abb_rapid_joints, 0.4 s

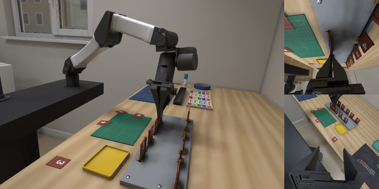R joints -22 -62 149 70 50 120, 224 -217 200, 52 48 -71, 71 -70 5, 75. L joints 19 58 47 66 59 -73, 537 85 58, -3 -53 -85, 100 -7 0, 1. Camera 604 -447 278, -23 93 -28, 97 25 6
T_ROB_R: MoveAbsJ [-22.0,-61.8,148.8,69.6,50.4,120.0], vmax, fine, tool0;
T_ROB_R: g_MoveTo 75.0;
T_ROB_L: MoveAbsJ [18.6,57.6,46.8,66.4,59.0,-72.7], vmax, fine, tool0;
T_ROB_L: g_MoveTo 0.5;

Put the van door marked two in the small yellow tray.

T_ROB_L: MoveAbsJ [18.6,57.6,39.5,73.1,59.1,-72.0], vmax, fine, tool0;
T_ROB_L: g_MoveTo 0.0;
